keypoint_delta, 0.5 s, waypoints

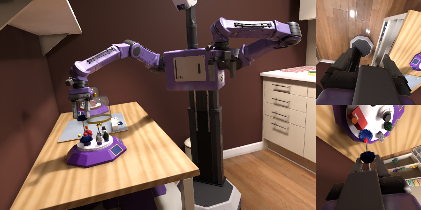R -367 255 954, 0 91 -42, 100 0 1, 42. L 280 156 1021, 0 100 0, -96 0 -28, 94. Base. Camera 459, -3 24 97, 99 10 0

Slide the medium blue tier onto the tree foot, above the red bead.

R500509500510501500490501499 L500500500 B500500500
